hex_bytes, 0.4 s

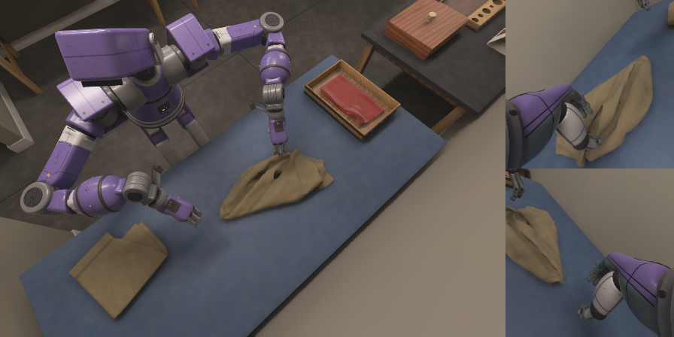R -251 871 196, 1 100 0, 90 -1 -43, 50, tips 15 14 124, 21 80 125, 4 80 125, -13 80 122. L 64 916 481, 0 100 -1, -23 1 97, 44, tips 15 -18 124, 21 -77 125, 4 -77 125, -13 -78 122. Base. Camera 1059, -3 92 38, 100 3 0

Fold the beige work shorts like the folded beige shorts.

80080080080080080079F800800800800800800800800800800800800694855AC08398058419BB8088127FB7FF81080080182680080081A800800800800
